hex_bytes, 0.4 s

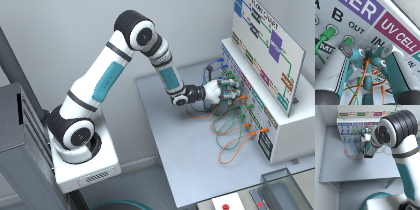R 225 1008 1022, 96 19 21, 15 30 -94, 6, tips 0 -11 143, 11 -3 143, 6 9 143, -6 9 142, -11 -4 142. Camera 1170, -7 72 69, 99 10 0

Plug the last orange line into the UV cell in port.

8087FC857800800800DA2800800800800800800800800800800800800800800800
